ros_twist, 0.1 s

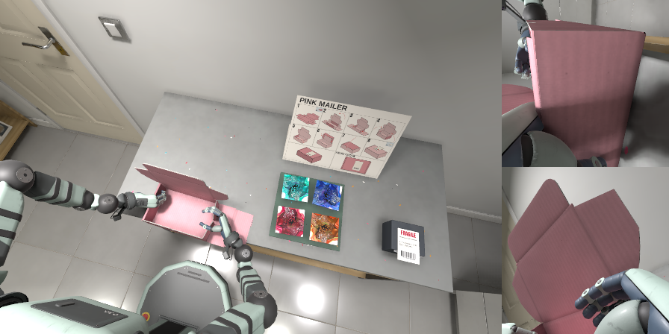R 428 -97 887, -2 100 0, 95 2 31, 34, tips 10 15 104, 18 62 106, 3 62 105, -11 62 102. L 474 123 832, 63 -2 -77, 3 100 0, 8, tips 12 -32 104, 17 -52 104, 3 -52 105, -10 -51 103. Base. Camera 290 -316 1819, 38 10 -92, 25 -97 0

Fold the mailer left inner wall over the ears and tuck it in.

right_twist: {linear: {x: 0.000, y: 0.000, z: 0.000}, angular: {x: 0.00, y: 0.00, z: 0.00}}
right_gripper: {position: 0.037}
right_thumb: {thumb_x: 0.000, thumb_y: 0.000, thumb_z: 0.000}
right_index: {index_x: 0.000, index_y: 0.000, index_z: 0.000}
right_middle: {middle_x: 0.000, middle_y: 0.000, middle_z: 0.000}
right_ring: {ring_x: -0.005, ring_y: 0.010, ring_z: 0.001}
left_twist: {linear: {x: 0.000, y: 0.000, z: 0.000}, angular: {x: 0.00, y: 0.00, z: 0.00}}
left_gripper: {position: 0.000}
left_thumb: {thumb_x: 0.000, thumb_y: 0.000, thumb_z: 0.000}
left_index: {index_x: 0.000, index_y: -0.013, index_z: 0.001}
left_middle: {middle_x: 0.000, middle_y: 0.000, middle_z: 0.000}
left_ring: {ring_x: 0.000, ring_y: 0.000, ring_z: 0.000}
cmd_vel: {linear: {x: 0.000, y: 0.000}, angular: {z: 0.00}}
